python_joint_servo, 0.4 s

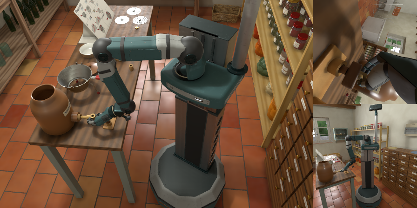R joints 55 80 114 -80 -73, 323 -421 66, -9 -87 -49, 100 -9 -2, 22, tips 15 28 124, 21 64 125, 4 66 125. Torso joints 870. Base. Camera 829 414 1186, -52 -41 -75, -57 82 -5
arm.servo_j([0.956, 1.392, 1.990, -1.397, -1.265])
arm.gripper.move(0.022)
arm.move_thumb(0.015, 0.028, 0.124)
arm.move_index(0.021, 0.064, 0.125)
arm.move_middle(0.004, 0.066, 0.125)
torso.move(0.870)
base.move(0.000, 0.000, 0.000)

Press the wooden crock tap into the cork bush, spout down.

arm.servo_j([0.960, 1.389, 1.954, -1.357, -1.267])
arm.gripper.move(0.008)
arm.move_thumb(0.016, 0.046, 0.119)
arm.move_index(0.021, 0.054, 0.122)
arm.move_middle(0.004, 0.058, 0.122)
